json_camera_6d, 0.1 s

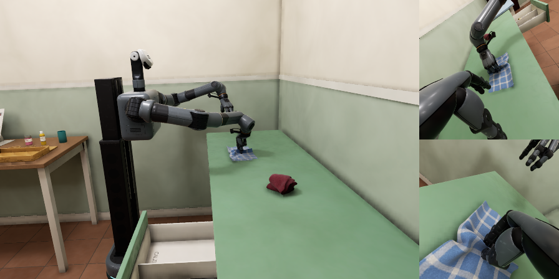R 189 70 1707, 4 97 26, -11 -25 96, 0, tips 16 32 123, 24 49 124, 6 48 124, -13 41 59. L 114 -149 1914, 4 96 27, -45 -22 86, 92, tips 17 8 124, 29 -101 125, 6 -101 125, -13 -40 67. Base. Camera 1338, -4 -96 -26
{"right": {"position": [0.189, 0.070, 1.707], "rotation": [-0.993, 0.064, -0.100, -0.113, -0.251, 0.961], "gripper": 0.000, "thumb": [0.016, 0.032, 0.123], "index": [0.024, 0.049, 0.124], "middle": [0.006, 0.048, 0.124], "ring": [-0.013, 0.041, 0.059]}, "left": {"position": [0.114, -0.149, 1.914], "rotation": [-0.891, 0.157, -0.425, -0.451, -0.224, 0.864], "gripper": 0.092, "thumb": [0.017, 0.008, 0.124], "index": [0.029, -0.101, 0.125], "middle": [0.006, -0.101, 0.125], "ring": [-0.013, -0.040, 0.067]}, "base": [0.000, 0.000, 0.000]}

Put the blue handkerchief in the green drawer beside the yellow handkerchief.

{"right": {"position": [0.188, 0.054, 1.703], "rotation": [-0.993, 0.060, -0.102, -0.114, -0.253, 0.961], "gripper": 0.000, "thumb": [0.018, 0.045, 0.119], "index": [0.023, 0.042, 0.121], "middle": [0.006, 0.042, 0.121], "ring": [-0.013, 0.042, 0.057]}, "left": {"position": [0.115, -0.148, 1.915], "rotation": [-0.891, 0.156, -0.425, -0.451, -0.224, 0.864], "gripper": 0.092, "thumb": [0.017, 0.007, 0.124], "index": [0.028, -0.101, 0.125], "middle": [0.006, -0.101, 0.125], "ring": [-0.013, -0.040, 0.067]}, "base": [0.000, 0.000, 0.000]}
